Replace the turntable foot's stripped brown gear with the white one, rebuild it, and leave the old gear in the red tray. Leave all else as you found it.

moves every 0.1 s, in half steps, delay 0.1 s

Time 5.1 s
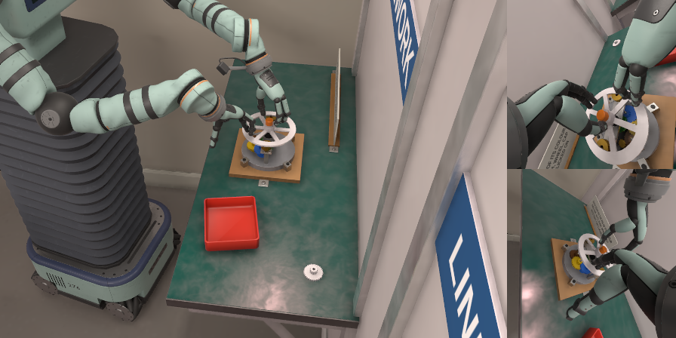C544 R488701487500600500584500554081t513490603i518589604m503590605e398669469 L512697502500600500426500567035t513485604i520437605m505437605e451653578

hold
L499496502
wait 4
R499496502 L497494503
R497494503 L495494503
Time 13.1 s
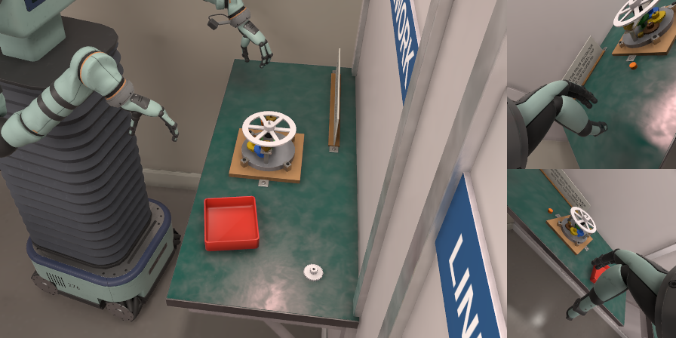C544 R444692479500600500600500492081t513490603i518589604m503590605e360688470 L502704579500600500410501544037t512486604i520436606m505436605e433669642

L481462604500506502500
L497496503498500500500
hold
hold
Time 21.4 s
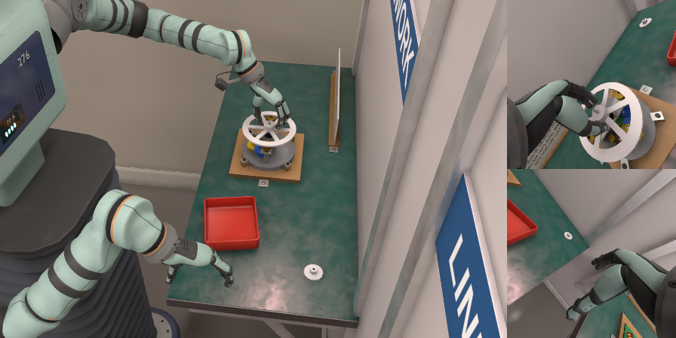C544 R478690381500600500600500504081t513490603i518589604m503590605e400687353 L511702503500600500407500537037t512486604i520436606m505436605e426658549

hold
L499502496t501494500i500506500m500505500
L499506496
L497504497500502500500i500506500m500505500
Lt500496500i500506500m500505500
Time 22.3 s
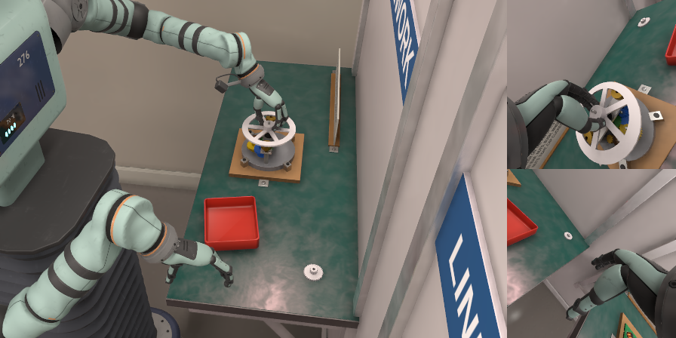C544 R478690381500600500600500504081t513490603i518589604m503590605e400687353 L511703502500600500407500538023t513479605i521444606m505443606e426659548

Lt501482494i498510496m500508496
Lt502475491i498514496m500511495
hold
L498494499i497514496
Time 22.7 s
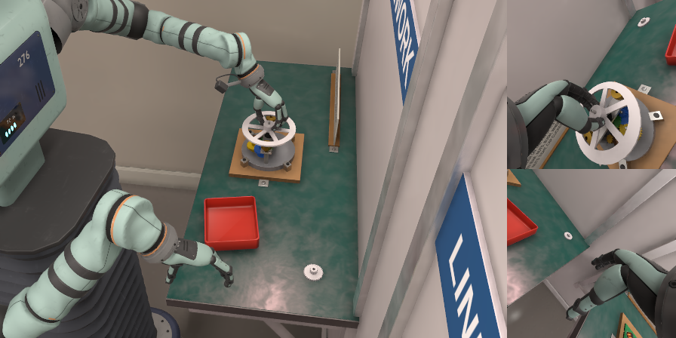C544 R478690381500600500600500504081t513490603i518589604m503590605e400687353 L511703502500600500408500538020t513477604i521445605m506444605e426659548

L498484499t503477492m499511496
L498472499
L498460499
L499450502
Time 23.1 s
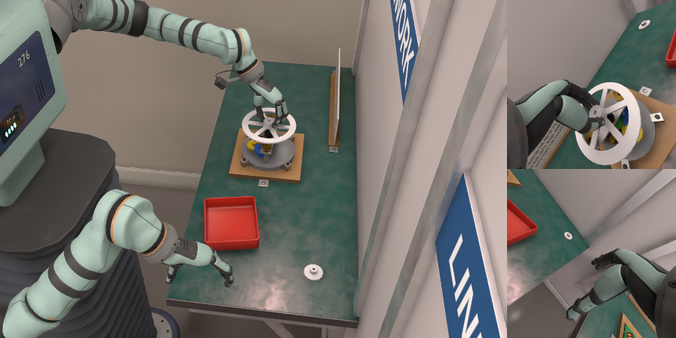C544 R478690381500600500600500504081t513490603i518589604m503590605e400687353 L511699502500600500408500538020t513477604i520445606m505445605e426657549

L499452521500498498500
L499462544500496500500
L499480568500494500500e478476518
L499496587500492500500e469486516
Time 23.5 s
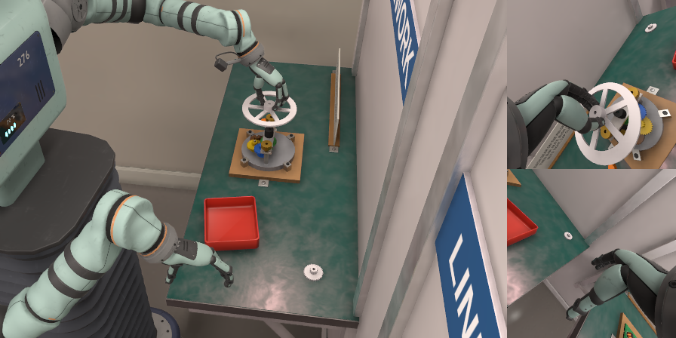C544 R478690381500600500600500504081t513490603i518589604m503590605e400687353 L511691509500600500407500536020t513477604i520445606m505445605e426650553

L499512595500490500500
L502522597502490500500
L502528597502490500500
L499536595502490500500
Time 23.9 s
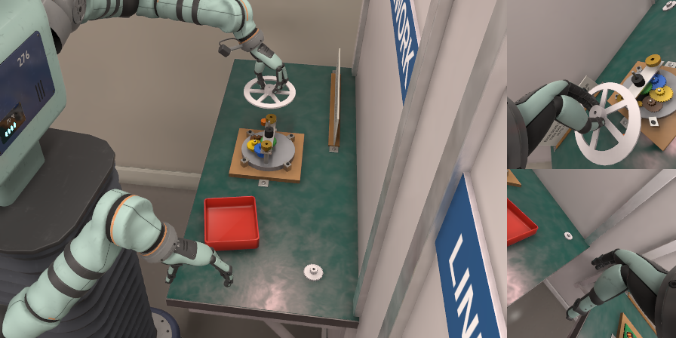C544 R478690381500600500600500504081t513490603i518589604m503590605e400687353 L512696533500600499404500528020t513477604i520445606m505445605e418648556

L499540595502490500500
L499542595502490500500
L501542595502490500500e509524485
L501544595502490500500
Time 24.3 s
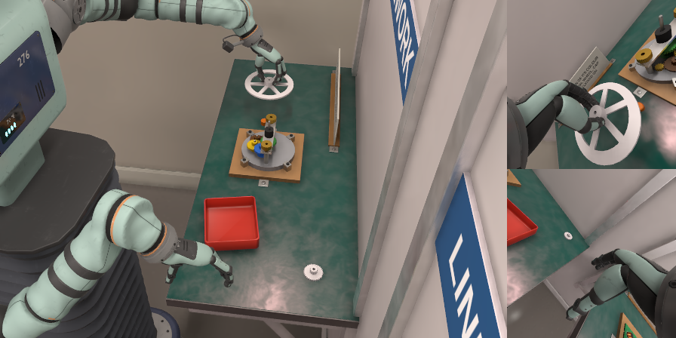C544 R478690381500600500600500504081t513490603i518589604m503590605e400687352 L512706555500600499402500521020t513477604i520445606m505445605e418652555

L501544595502490500500
L501544593502490500500
L500542574502492500500
L501542551502494500500
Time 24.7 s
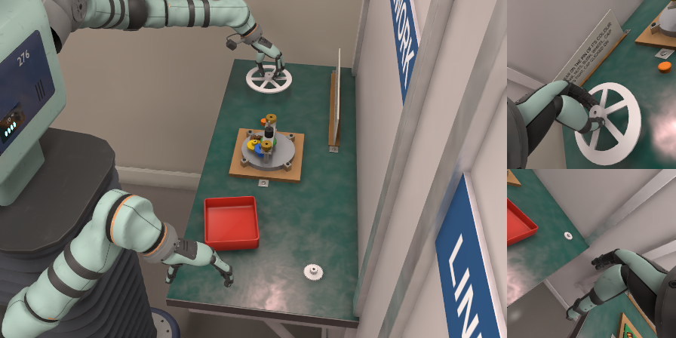C544 R478690381500600500600500504081t513490603i518589604m503590605e400687352 L512715573500600499401500515020t513477604i520445606m505445605e424655552

L500538525
L499534502
L499524496
L499516496
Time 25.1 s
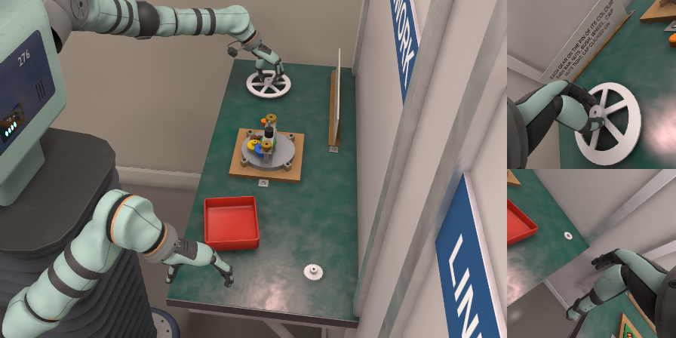C544 R478690381500600500600500504081t513490603i518589604m503590605e400687352 L513724578500600499401500513020t513477604i520445606m505445605e431658547

L498506499
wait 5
L498494499
hold
L498494499
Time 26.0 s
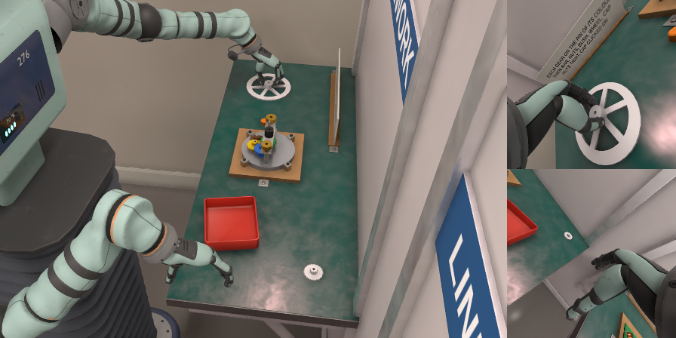C544 R478690381500600500600500504081t513490603i518589604m503590605e400687352 L513726578500600500401500513020t513477604i520445606m505445605e433659546

hold
hold
L500496498500498500500t501488497i499507498m500506498
Lt499500500i500501500m500501500
Lt500501500i500499500m500499500
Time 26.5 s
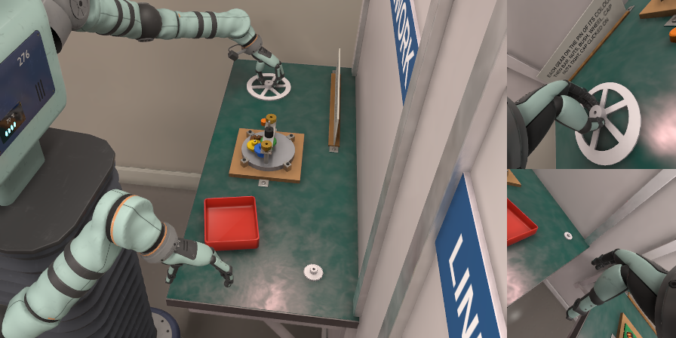C544 R478690381500600500600500504081t513490603i518589604m503590605e400687352 L513726578500600500401500512020t513478604i520445606m505445605e433659546

L498494499500502500500t500501500i500498500m500498500
L498492499t500501500i500497500m500497500
L498490499t500502500i500497500m500497500
L495480497t500505500i500493500m500494500
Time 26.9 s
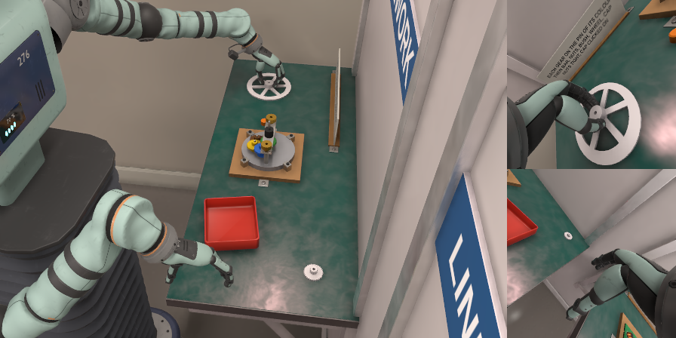C544 R478690381500600500600500504081t513490603i518589604m503590605e400687352 L513725578500600500401500513025t512480605i520442606m505442605e433658546

L497468495t500504500i500495500m500496500
L497462478
L497460455500502500500i500500499
L497458431500504500500t501500500
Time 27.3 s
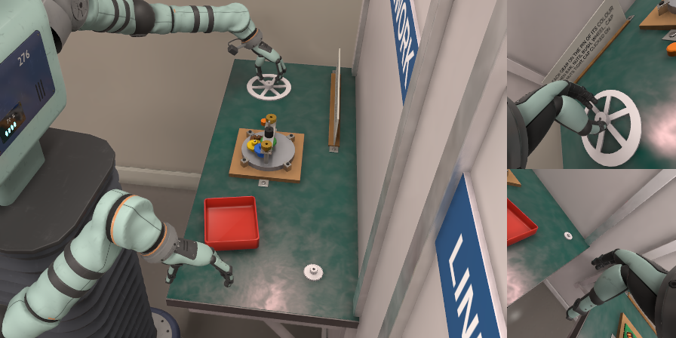C544 R478690381500600500600500504081t513490603i518589604m503590605e400687352 L513719575500600500401500513034t512484605i520437606m505438606e428657549

L495458408500506500500
L494460401500506498500
L494462401498506499500
L495462400498506500500
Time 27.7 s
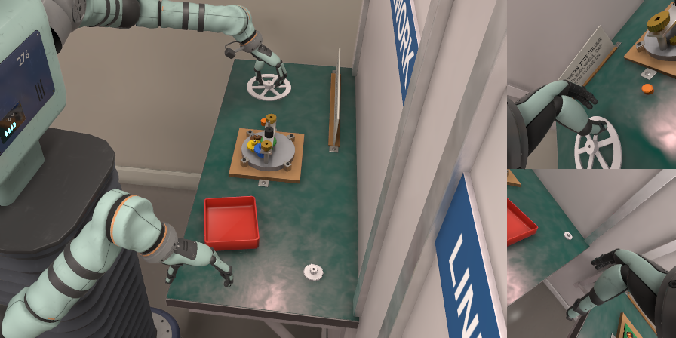C544 R478690381500600500600500503081t513490603i518589604m503590605e400687352 L512710553501600501402500518034t513484605i520438605m505438606e418654554

L495462400498506500500
L495464400
L498466402498504500500e511508493
L498470402498506500500
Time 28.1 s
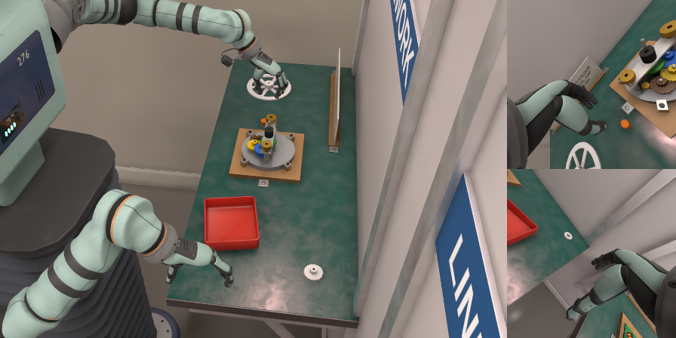C544 R478690381500600500600500503081t513490603i518589604m503590605e400687352 L511703534500600501402500520034t513484605i520438605m505438606e417652555

L495476400500506500500
L495484400500506500500
L495492406498506500500
L495500423498506500500
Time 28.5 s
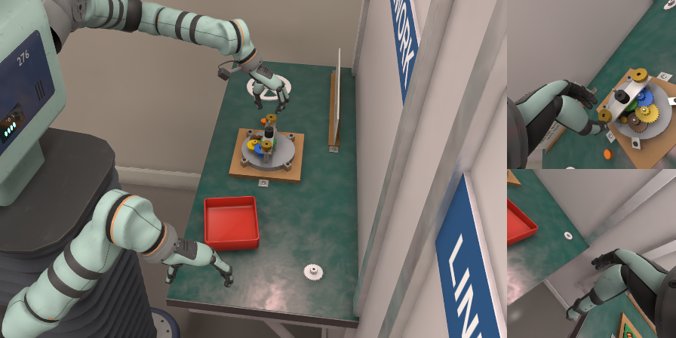C544 R478690381500600500600500503081t513490603i518589604m503590605e400687352 L511700512500600501403500525034t513484605i520438605m505438606e422656552

L497508445
L497518472
L498526490
L498526499e493520487
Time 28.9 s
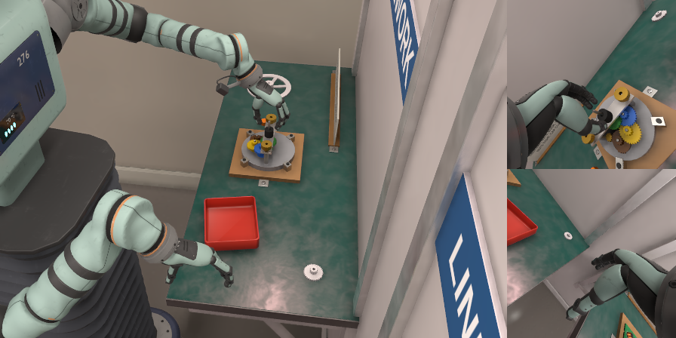C544 R478690381500600500600500504081t513490603i518589604m503590605e400687353 L511703502500600500404500526034t513484605i520438605m505438606e426660547

L498520500
L498510499
hold
hold
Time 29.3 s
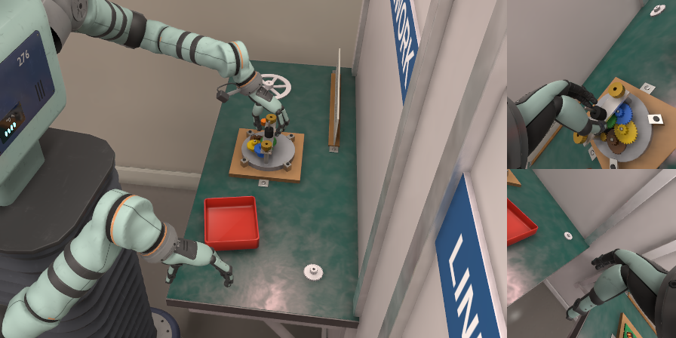C544 R478690381500600500600500504081t513490603i518589604m503590605e400687353 L511707502500600500404500527034t513484605i520438605m505438606e425663545

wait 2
L498496500t500495500i500504500m500505500
L500496500500498498500
Lt500495500i500504500m500506500
Lt500495500i500504500m500506500
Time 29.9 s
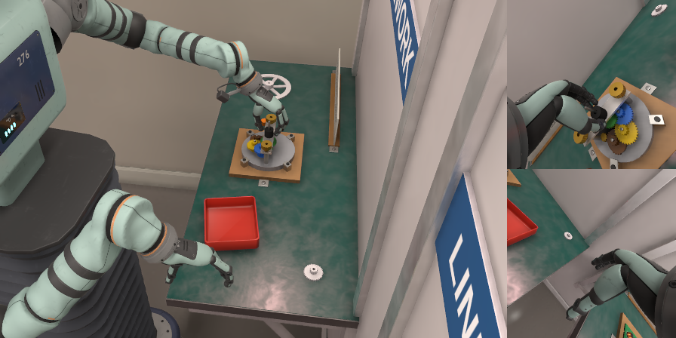C544 R478690381500600500600500504081t513490603i518589604m503590605e400687353 L511707502500600500403500526026t513480605i520441605m505442606e424663545

L498498499500502500500t500496500i500504500m500506500
Lt500496500i500504500m500506500
Lt499500500i500504500m500501500
L498496499i500505500
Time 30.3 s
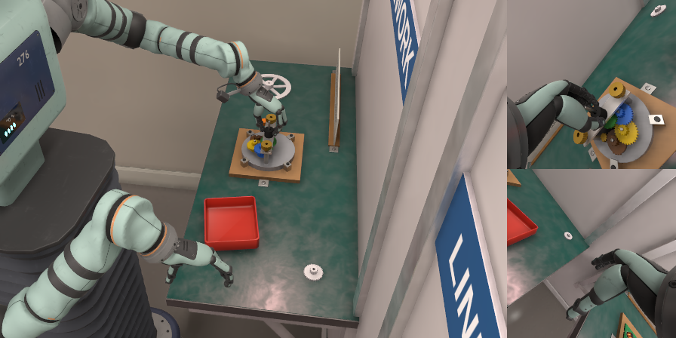C544 R478690381500600500600500504081t513490603i518589604m503590605e400687353 L511707502500600500404500527019t513477605i520445605m505447606e424663545

Lt500496499i499500500m500503499
L498494499t501491498i499501499m500505498
L498486499t501490498i499502499m500506498
L498472499
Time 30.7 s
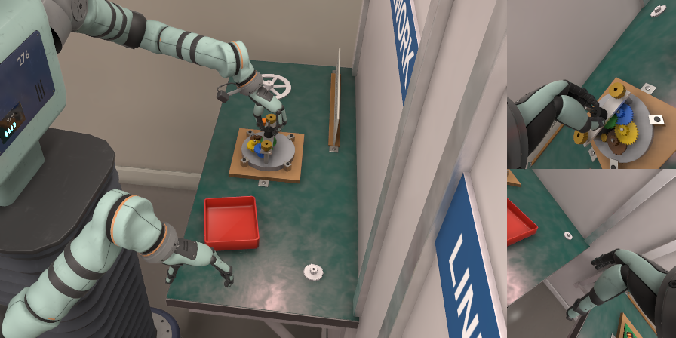C544 R478690381500600500600500504081t513490603i518589604m503590605e400687353 L511707502500600500404500527018t513477605i520446605m505447606e424663545

L498448499i500504499
L498432499
L498436499
L497450503t500491498m500506498
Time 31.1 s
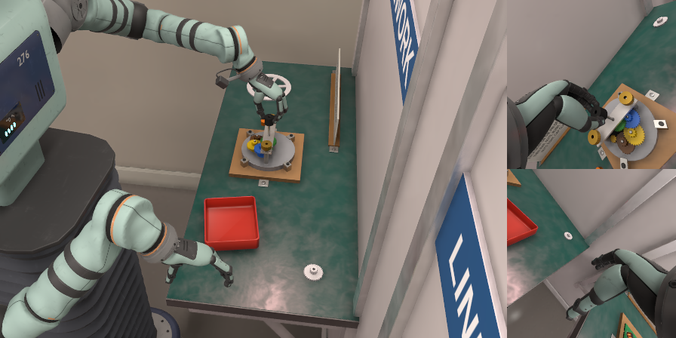C544 R478690381500600500600500504081t513490603i518589604m503590605e400687353 L511696502501600500404501527017t513476605i520446605m505447606e426659548

L491470521502506500500
L481490540500512500500e470482520
L472514567500516500500
L464532587500522500500
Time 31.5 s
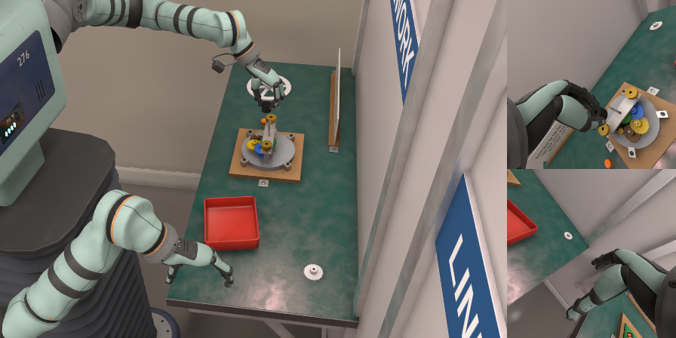C544 R478690381500600500600500504081t513490603i518589604m503590605e400687353 L508692509500600500405500533017t513476605i520446605m506447606e424653552

L462538594500524500500t501489497i499504499
L464538594502524500500t501488497i499505499m499507497e451494510
L464540594502526500500e460502504
L464542587502524500500e471508499
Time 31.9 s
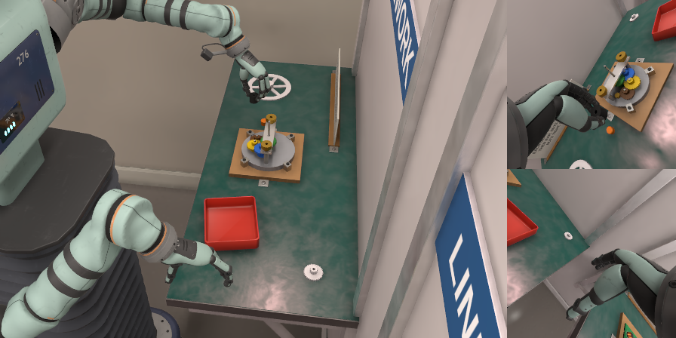C544 R478690381500600500600500504081t513490603i518589604m503590605e400687352 L500701530500600499413501549016t513476605i520446605m505447606e411650557

L471558571502520500500e484526487
L478574551502514501500e499540478
L488578526502508501500
L495570505
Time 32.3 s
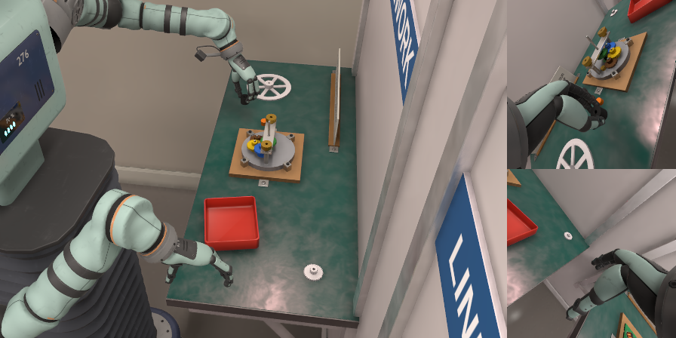C544 R478690381500600500600500504081t513490603i518589604m503590605e400687352 L495718545500600499420501561016t513476605i520446605m505448606e408658553

L500546498
L498524499
L498506499
hold
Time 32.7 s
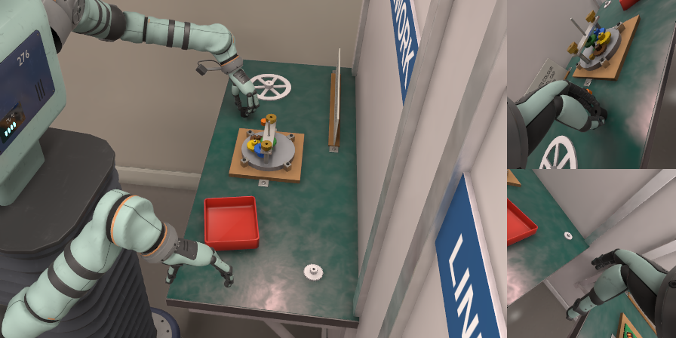C544 R478690381500600500600500504081t513490603i518589604m503590605e400687352 L495725545500600500421500561016t513476605i520446605m505448606e409661550

hold
Lt500494499i499502499m500503499
L500496498500498500500t499500500i500501500m500501500
Lt500501500i500499500m500499500
L498496499t500501500i500498500m500498500
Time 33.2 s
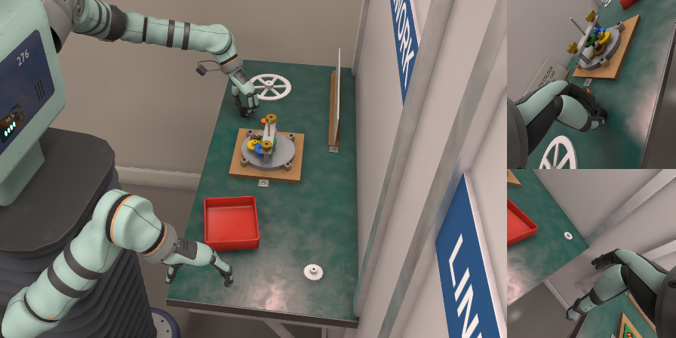C544 R478690381500600500600500504081t513490603i518589604m503590605e400687352 L495725545500600500420500560018t513477605i520446605m505447606e409661550

L498494499500502498500t500502500i500497500m500497500
L498490499t500502500i500497500m500497500
L498478499t500507499i500492500m500491499
L500466498
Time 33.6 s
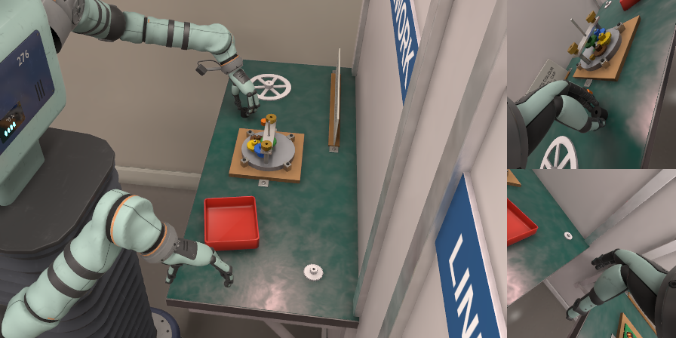C544 R478690381500600500600500504081t513490603i518589604m503590605e400687352 L495725545501600500421501561022t513479605i520443605m505444606e409661550

L505454488502506500500i500495500
L510446475500514500500t500502500
L519442462500520502500
L527442450500526500500
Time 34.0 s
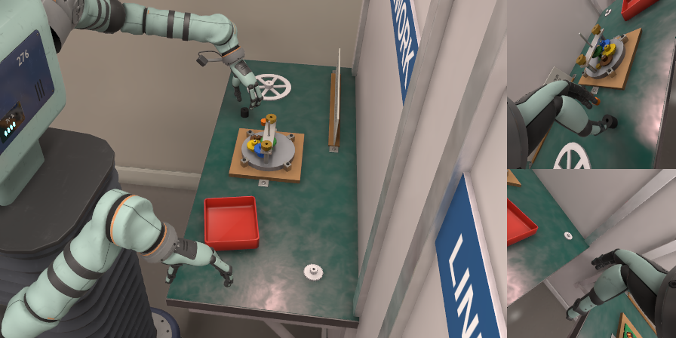C544 R478690381500600500600500504081t513490603i518589604m503590605e400687352 L497714541501600500425500566036t513485604i520437605m505437605e411655554

L529444445500528500500
L530446447500530500500
L530452447500530500500
L529462445498528500500
